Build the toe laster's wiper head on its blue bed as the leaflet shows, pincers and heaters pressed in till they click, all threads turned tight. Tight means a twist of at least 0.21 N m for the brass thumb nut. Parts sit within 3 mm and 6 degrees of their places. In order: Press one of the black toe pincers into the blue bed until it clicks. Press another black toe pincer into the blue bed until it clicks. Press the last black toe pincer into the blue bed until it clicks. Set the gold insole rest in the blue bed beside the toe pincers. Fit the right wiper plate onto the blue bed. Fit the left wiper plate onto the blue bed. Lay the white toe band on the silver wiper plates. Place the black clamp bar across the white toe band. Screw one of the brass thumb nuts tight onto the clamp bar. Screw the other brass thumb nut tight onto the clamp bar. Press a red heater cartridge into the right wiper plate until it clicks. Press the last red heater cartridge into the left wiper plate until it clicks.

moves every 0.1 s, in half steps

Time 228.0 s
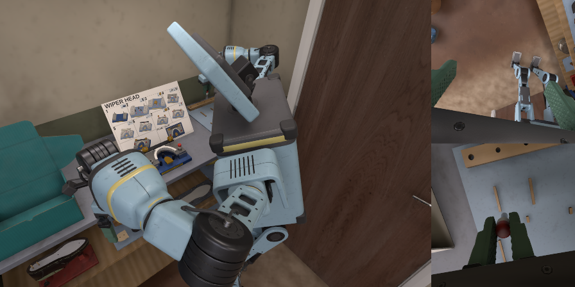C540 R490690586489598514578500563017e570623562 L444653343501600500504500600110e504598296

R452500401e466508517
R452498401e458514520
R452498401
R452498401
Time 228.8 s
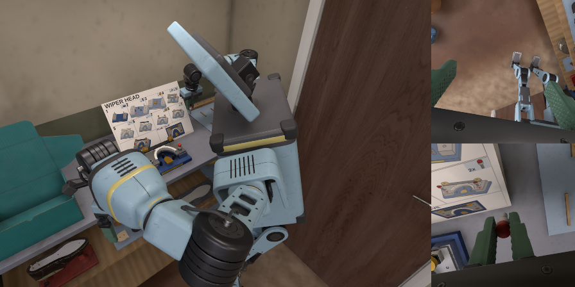C540 R469689543489598513577500563017e543634571 L444653343501600500504500600110e504598296

R452498401
R454498401
R452498401e372562477
R452498401e371552463
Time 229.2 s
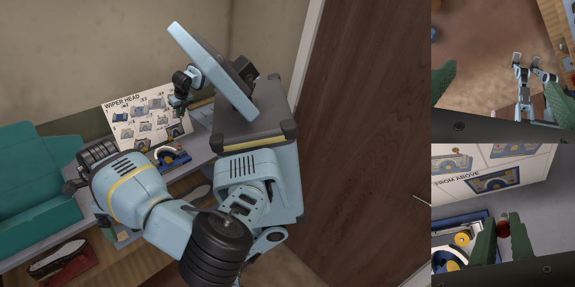C540 R458689521489598513578500563017e516648570 L444653343501600500504500600110e504598296

R452498401e372542449
R454498401e381522442
R454498401e391492439
R452496401500498502500e398470434
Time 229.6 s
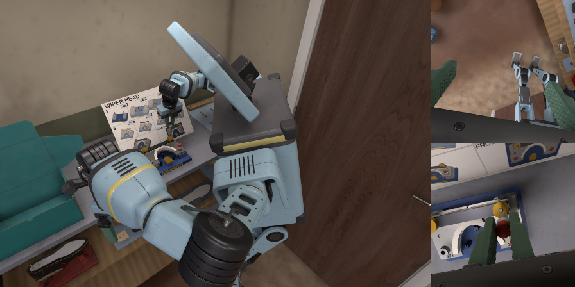C540 R448688500489598514578500563017e489653558 L444653343501600500504500600110e504598296

R452498401e408460433
R454498401500500500500e415450427
R453498403e423448420
R453502405e432466415
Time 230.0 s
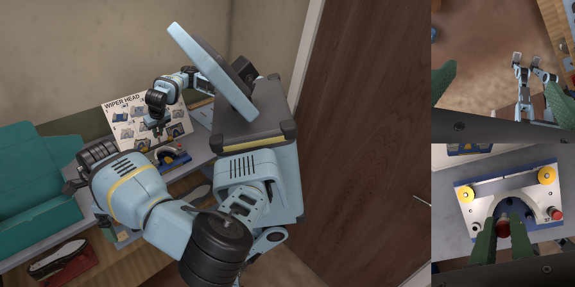C540 R437688478489598514578500563017e470643542 L444653343501600500504500600110e504598296

R458518413500500502500
R467538430
R482556460
R495564487
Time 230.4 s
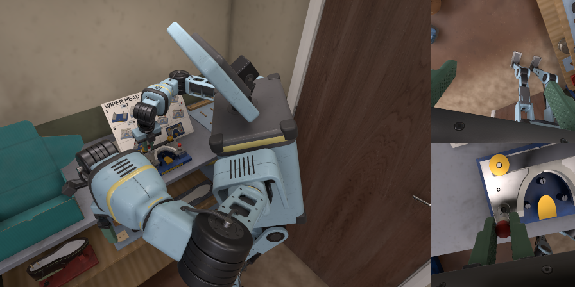C540 R430695463489598515578500563017e461645528 L443653343501600500504500600110e504598296

R502544502
hold
R500500500
hold
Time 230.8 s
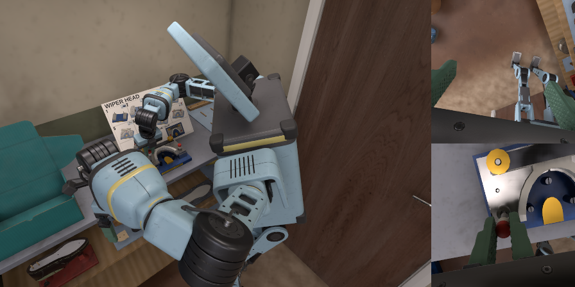C540 R430701464488598514578500563017e462648528 L444653343501600500504500600110e504598296

hold
hold
R500506502
R498512502
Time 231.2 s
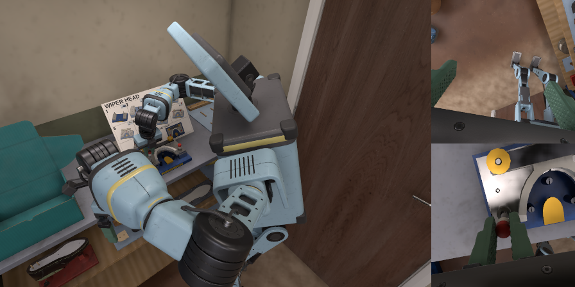C540 R430701464488598514578500563017e462648528 L444653343501600500504500600110e504598296

R498516502
R498514500502498500500
R500508500
R500504500500500500500
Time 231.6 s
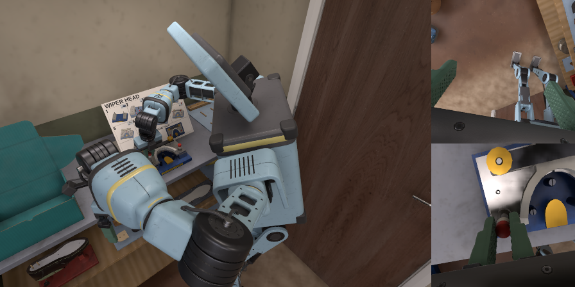C540 R429704464488598515577500564017e462650528 L444653343501600500504500600110e504598296

hold
R500500500
R500500500
R500510500
R502522500
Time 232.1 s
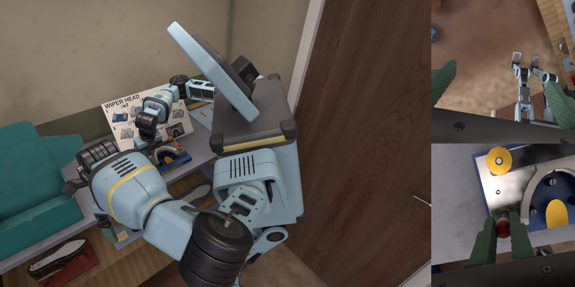C540 R429705464488598514577500563017e462650528 L444653343501600500504500600110e504598296

R502528500e500508498
R500530500
R500528500
R500528500
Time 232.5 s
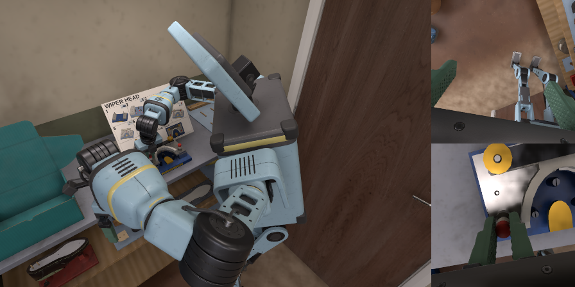C540 R429708464488598515577500563017e462651528 L444653343501600500504500600110e504598296

R500532500
R500528500
R502526500
R502524500
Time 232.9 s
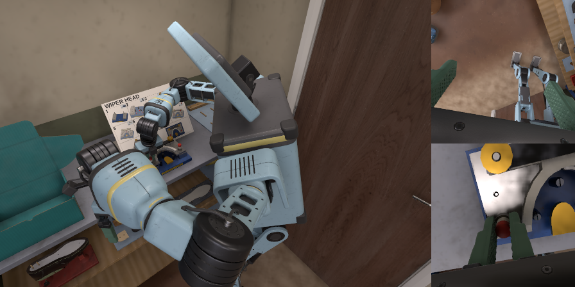C540 R429711464488598515577500563017e462653528 L444653343501600500504500600110e504598296

R500526500
hold
hold
R502518500
R502512500
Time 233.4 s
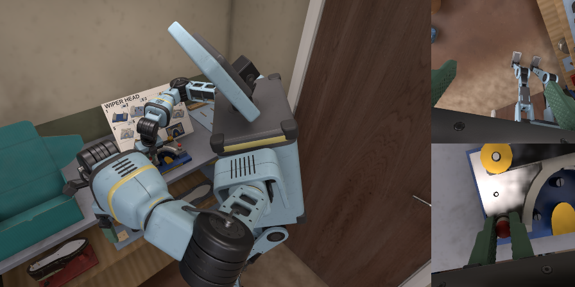C540 R429711464488598514577501563017e462653528 L444653343501600500504500600110e504598296

R500504500
R500498500
R500496500
hold
hold
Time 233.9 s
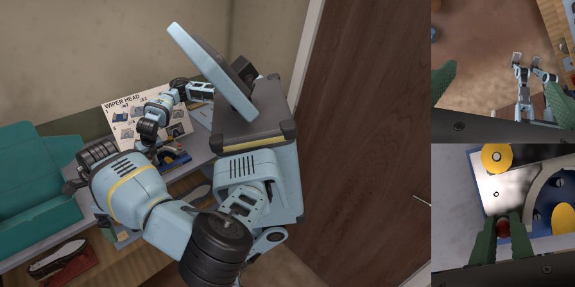C540 R429711464488598514577500564017e462653528 L444653343501600500504500600110e504598296

hold
R500498500
R500500500500500500510
hold
hold
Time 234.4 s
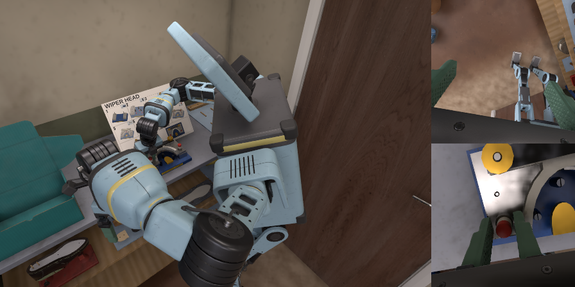C540 R429711464488598514577500563027e462653528 L444653343501600500504500600110e504598296

hold
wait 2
R502476500
R500448500
R490422497e492454495
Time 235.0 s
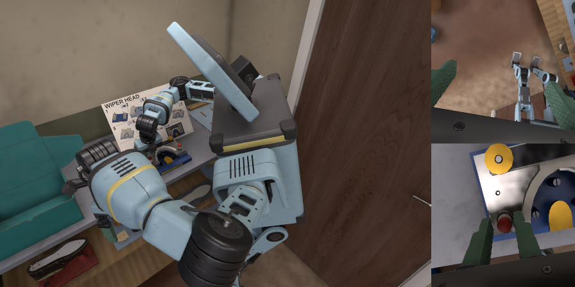C540 R429705464488598514577500564027e462651528 L443653343501600500504500600110e504598296

R480416496
R473424493
R471444491
R480472494
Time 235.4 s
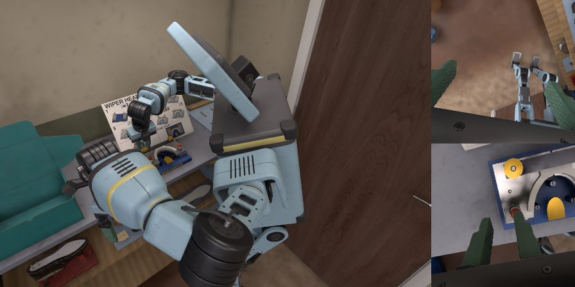C540 R424690462488598514577500564027e460642525 L444653343501600500504500600110e504598296

R494490499
hold
hold
R500502500
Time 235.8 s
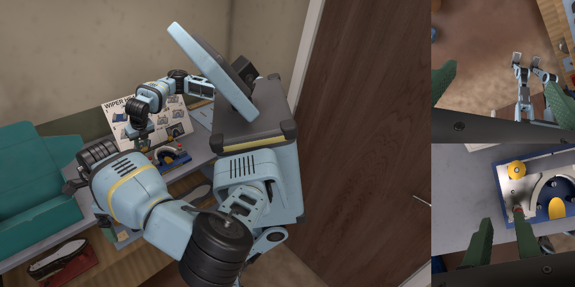C540 R424688462488598514577500564027e460642525 L444653343501600500504500600110e504598296

hold
hold
hold
hold
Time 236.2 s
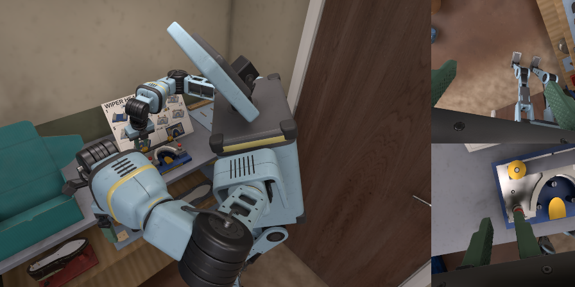C540 R423689462488598514577500564027e460642525 L444653343501600500504500600110e504598296

hold
hold
hold
hold
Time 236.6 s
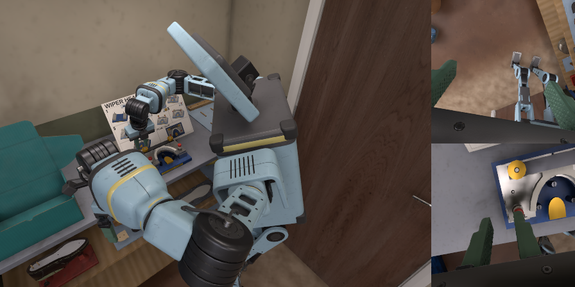C540 R423689462488598514577500564027e460642525 L444653343501600500504500600110e504598296

done
